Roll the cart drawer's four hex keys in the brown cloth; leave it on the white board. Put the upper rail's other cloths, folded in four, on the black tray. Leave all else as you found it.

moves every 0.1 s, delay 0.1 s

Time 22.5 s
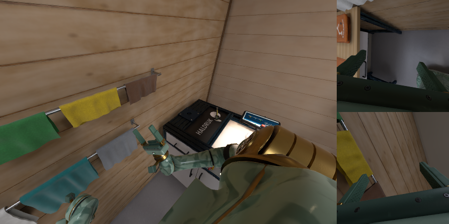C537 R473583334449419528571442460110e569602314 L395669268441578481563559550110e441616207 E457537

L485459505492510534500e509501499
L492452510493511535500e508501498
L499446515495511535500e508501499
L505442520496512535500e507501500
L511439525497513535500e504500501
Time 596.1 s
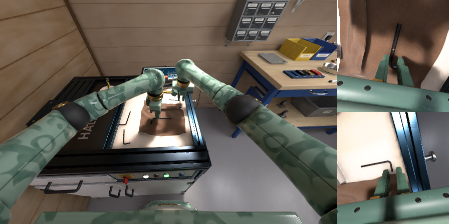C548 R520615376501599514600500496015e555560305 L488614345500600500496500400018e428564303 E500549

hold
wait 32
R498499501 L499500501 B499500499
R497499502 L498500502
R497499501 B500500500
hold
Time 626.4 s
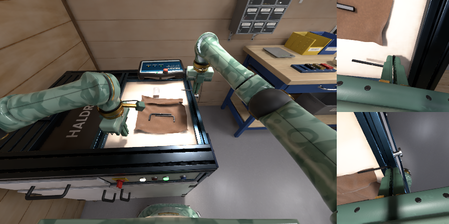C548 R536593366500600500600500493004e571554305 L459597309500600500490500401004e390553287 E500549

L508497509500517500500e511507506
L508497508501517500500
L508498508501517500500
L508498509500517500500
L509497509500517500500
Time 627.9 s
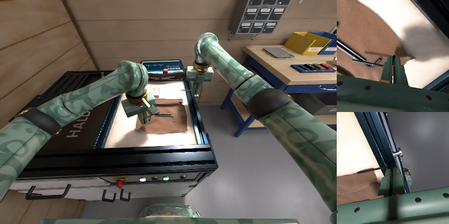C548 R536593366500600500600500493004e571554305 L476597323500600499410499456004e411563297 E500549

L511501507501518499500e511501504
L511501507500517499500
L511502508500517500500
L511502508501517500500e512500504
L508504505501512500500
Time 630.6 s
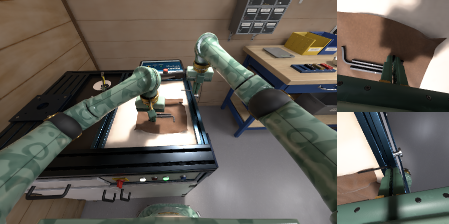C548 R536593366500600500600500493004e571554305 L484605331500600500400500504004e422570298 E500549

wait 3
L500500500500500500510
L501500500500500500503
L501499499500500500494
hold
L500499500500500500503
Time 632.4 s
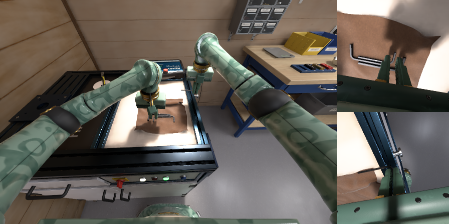C548 R536593366500600500600500493004e571554305 L485600331500600500400500504012e422566300 E500549

L500499500
hold
R498499497 L498498498500496500503
R495500493 L494497496500489500500
R494500490 L491496495500484500500
R494499489 L490496494500483499500
R493499489 L490495495500483500503
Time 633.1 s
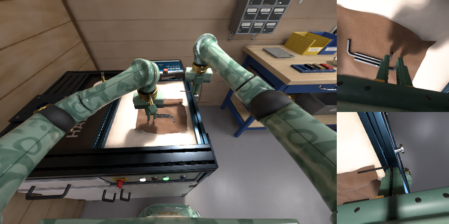C548 R534593364500600500600500493004e572555304 L483599330500600500401500490015e419563300 E500549

R493499489500499500500 L491495495500483500500e489494499
R493499489 L491496494500483500500e489495498
R493500489 L490496494499483500500e489493498
R493500489 L490495495499483500504
R494500489 L491495495500483500500
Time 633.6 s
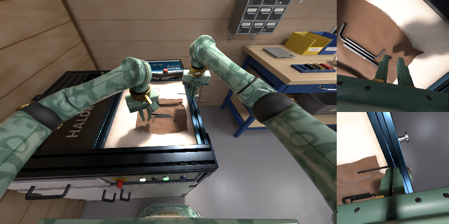C548 R530593358500600500600500494004e575557304 L477596327500600500409500458018e412559299 E500549

R494500489499499500500 L491495494500483500500
R493499489 L490496494500484500500
R491500488 L492497494500484500503
R488502485 L494498495500483500500
R485503483 L495499494500483500500
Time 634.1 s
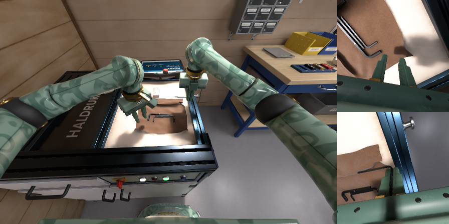C548 R526593352500600500600500495004e576557303 L472594324500600500428500431025e406554298 E500549

R484503482 L495499494500483500500
R484504482500499500500 L496499494499483500504
R485504482 L496500494499483500500
R485504482 L496500495500484500500
R485503483e494505499 L496499494500484500500e495498497
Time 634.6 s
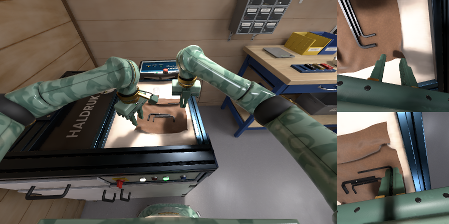C548 R518595343500600500600500496004e576558303 L470594321500600500454500411029e402551296 E500549

R484503483 L495499494500483500503
R484503482499499501500 L495499494500483500500
R485504482 L496499494500484500500
R485504482 L496500495500483500500
R487505486 L496500496500487500500
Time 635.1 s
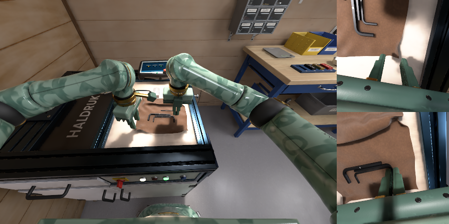C548 R509598334500600500600500497004e573561303 L467594318500600500485500401032e399549295 E500549

R491506492
R494508495 L500499499
R496508496
R497506497 L500500499500500500500
L500500499
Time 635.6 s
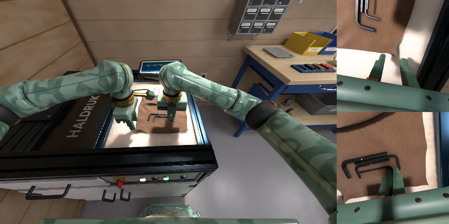C548 R504602329500600499600500497004e570563302 L466594317500600500496500400032e398547294 E500549

hold
hold
R500501500
R499503500
R499503500
R499502501e497505499
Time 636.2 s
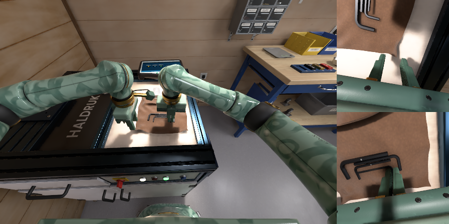C548 R504603329500600499600500497004e570564302 L466594317500600500496500400032e398547294 E500549

R500502501
R500502500
R500502500
R500502500
hold
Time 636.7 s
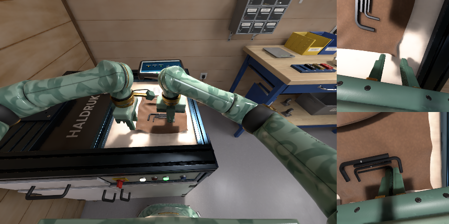C548 R504605329500600499600500497004e569566302 L466594317500600500496500400032e398547294 E500549

hold
hold
R500500499
hold
hold
R500500500
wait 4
R500499499500500500505
hold
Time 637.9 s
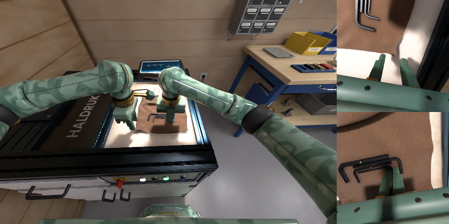C548 R504605330500600499600500497004e569566301 L466594317500600500496500400032e398547294 E500549

hold
hold
R499499500500500500503
hold
R499500500
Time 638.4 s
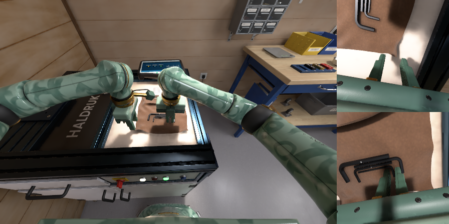C548 R503605330500600499600500497011e568566301 L466594317500600500496500400032e398547294 E500549

R499500499
R499499499
R499494499
R500489499
R501487499
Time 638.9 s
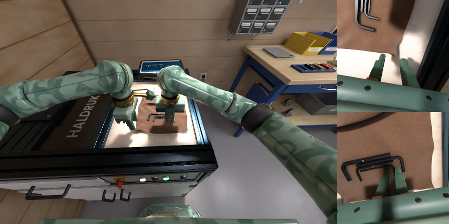C548 R503603329500600499600500497011e568565302 L466594317500600500496500400032e398547294 E500549

R501487499
R500492498
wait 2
R500500500
R501500500500499500503
R503498497501493500500 L500500500
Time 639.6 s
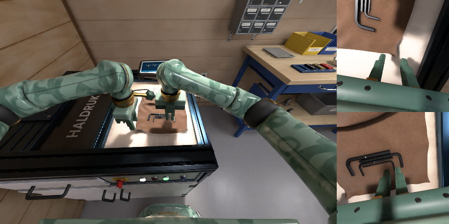C548 R503599329500600499600500497011e569561303 L466594317500600500496500400032e398547294 E500549

R505497495501486500505e504504498 L500501500
R507497494500483500500e504505498 L501501499
R507497494500483500500e505504498 L501501499
R507497494500483500500e506503498 L500502499
R507497495500483499504e506502498 L500502499
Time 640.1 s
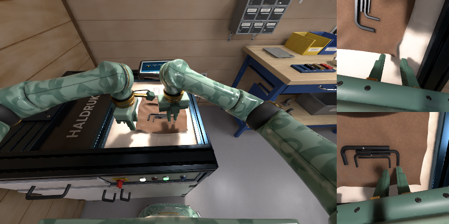C548 R506598327499600500598501521016e571563302 L466595317500600500496500400032e398548294 E500549

R507497494500483499500
R507497494500483500500 L501501500
R507497494500484500500 L501502500
R507497494500484500504e509496500
R507497495500483500500e509495500 L500501499
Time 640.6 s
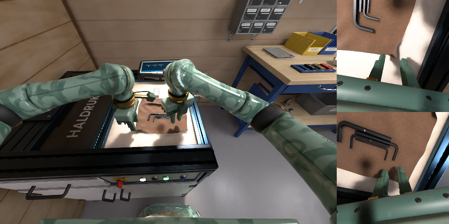C548 R509597324500600500587500548020e575564301 L467596317500600500496500400032e398549294 E500549

R507497495500483500500e508496500 L500501499
R506499494500483500500 L500501500
R505501494500483499503 L500501500
R505502495500484499500
R504502495500484500500e506499499 L501500499
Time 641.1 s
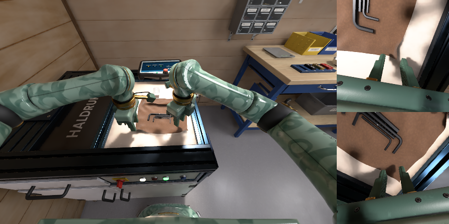C548 R513596321500600500565500576027e579563301 L466597317500600500496500400032e398549294 E500549

R504501495500483500500
R505501495500483500504 L501501499
R505501495500483500500
R504502495500483500500e506500498
R504502495500484500500 L500500500
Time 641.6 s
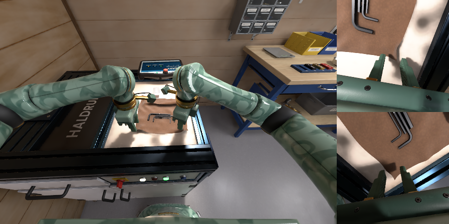C548 R515597319500600500537500593031e582564299 L467597317500600500496500400032e398549294 E500549

R505501495500484500503 L500501500
R505502494500483500500
R504502495500484500500e506499499 L501500499
R503500497500491500500
hold
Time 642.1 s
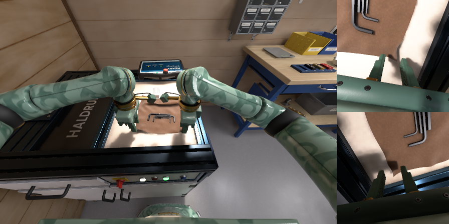C548 R518598316500600500506500600034e585565298 L467598317500600500496500400032e398550294 E500549

hold
R499500499500500500500
R500500499500500500496 L500500500500500500497
R501503501501500500500 L500503498501500500500
R501506502502500500492 L501506496502500500495
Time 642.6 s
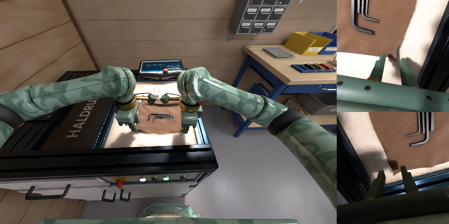C548 R518598316500600500503500600034e586565298 L467598317500600500496500400031e398550294 E500549

R501507501502500500500 L502507495502500500500
R501507501502500500500 L502507495502500500500
R501506501 L501506497
R500506500 L500506498
R500506499 L500506499
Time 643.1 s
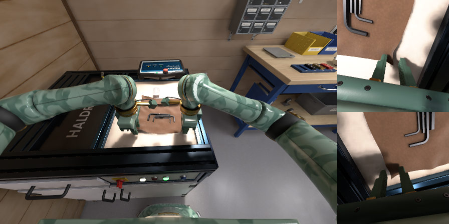C548 R519602317500600503503497600026e586568297 L468602315500600503496503400026e398552293 E500549

R500505499 L500505499
R500505500 L500505500
R500505500 L500505500
R500503499 L500503499
R500502499
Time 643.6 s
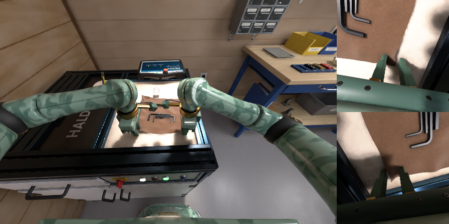C548 R519605317500600503503497600026e586571296 L468605315500600503496503400026e398555293 E500549

hold
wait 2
R500502500500500500497 L500501501500500500497
R500502501500500500494
R500502502 L500501502500500500497
R500501502500500500497 L500501502500500500494
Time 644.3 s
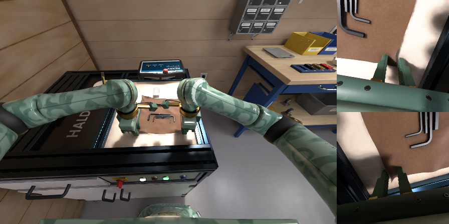C548 R519605317500600504503496600020e585571296 L468605315500600503496503400023e398555293 E500549

R500501502 L500501502
R500501502500500500497 L500501502500500500497
L500501503
R501501501499500500497 L500501502500500500497
R501501502 L500501502
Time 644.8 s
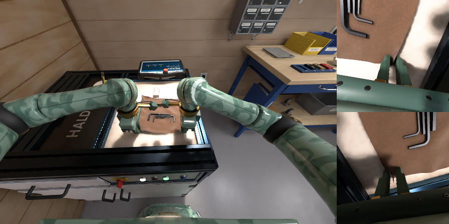C548 R519605318500600504503496600014e585571296 L468605316500600503496503400014e398555293 E500549

R500501502500500500497 L500501502500500500497
R500501502 L500501502
R500501502500500500497 L500501502500500500497
R501501503 L500501503
Re498504498 L500501503
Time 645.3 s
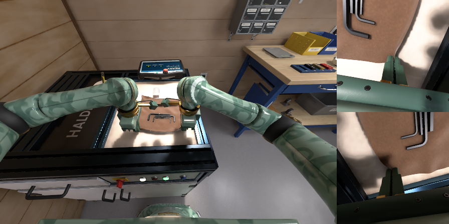C548 R519605319500600503503497600002e585571296 L468605318501600503496503400002e399555293 E500549

R500501502
R500501502 L500501502
hold
hold
hold
R500498501499500500500 L500497501499500500500
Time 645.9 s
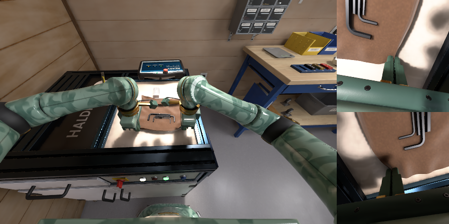C548 R519605320500600503503497600002e584572296 L468605318501600503496503400002e399555294 E500549

R500495501497500500500 L500493502497500500500
R499493501496500500500 L500490502496500500500
R499493501496500500500 L500490502496500500500
R500493502496500500500 L500491504496500500500
R500494504496500500500 L500492506495500501500
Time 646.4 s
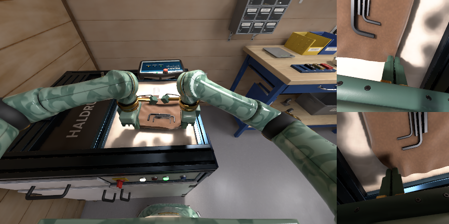C548 R518603321500600498503502600002e584568297 L468601319500600498496498400002e400552295 E500549

R500494505495500500500 L501492507495500501500
R501494504495500500500 L501492507496500500500
R501495504496500500500 L500494507496500500500
R500496505497500500500 L500496507497500500500
R500498505497500500500 L500497507497500500500
